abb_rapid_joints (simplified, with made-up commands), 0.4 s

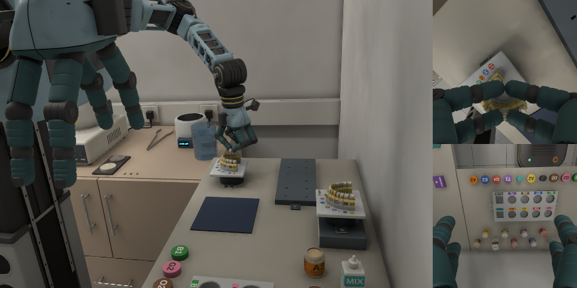R joints 20 107 -2 124 -66 96 122, 341 -359 375, 0 0 -100, 0 100 0, 112, tips 19 -66 131, 19 66 131, -19 66 131, -19 -66 131. L joints 76 80 -110 124 -114 65 13, 341 315 81, 2 2 -100, 79 -62 0, 0, tips 19 8 108, 19 -8 108, -19 -10 109, -19 10 109. Torso joints 832. Base. Camera 541 -655 489, -24 90 -36, 97 23 -8
T_ROB_R: MoveAbsJ [19.5,106.8,-1.6,124.2,-66.3,95.8,122.4], v10, fine, tool0;
T_ROB_R: g_MoveTo 111.7;
T_ROB_R: Set_thumb [18.6,-65.9,131.1];
T_ROB_R: Set_index [18.6,65.7,131.2];
T_ROB_R: Set_middle [-18.6,65.7,131.2];
T_ROB_R: Set_ring [-18.6,-65.8,131.2];
T_ROB_L: MoveAbsJ [76.1,79.5,-109.7,124.1,-114.5,64.7,13.1], v10, fine, tool0;
T_ROB_L: g_MoveTo 0.0;
T_ROB_L: Set_thumb [18.6,7.6,108.4];
T_ROB_L: Set_index [18.6,-8.1,108.2];
T_ROB_L: Set_middle [-18.6,-9.6,108.7];
T_ROB_L: Set_ring [-18.6,10.0,108.8];
Set_torso [831.9];
Set_base [0.0,0.0,0.0];

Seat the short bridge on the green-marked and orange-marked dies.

T_ROB_R: MoveAbsJ [19.4,106.8,-1.6,124.2,-66.3,95.7,122.4], v10, fine, tool0;
T_ROB_R: Set_thumb [18.6,-65.8,131.2];
T_ROB_R: Set_ring [-18.6,-65.7,131.2];
T_ROB_L: MoveAbsJ [75.7,83.1,-109.9,123.9,-114.3,62.8,-10.8], v50, fine, tool0;
T_ROB_L: Set_thumb [18.6,7.7,108.3];
T_ROB_L: Set_index [18.6,-8.0,108.0];
T_ROB_L: Set_middle [-18.6,-8.6,108.0];
T_ROB_L: Set_ring [-18.6,8.9,108.0];
Set_base [-0.1,0.2,0.0];
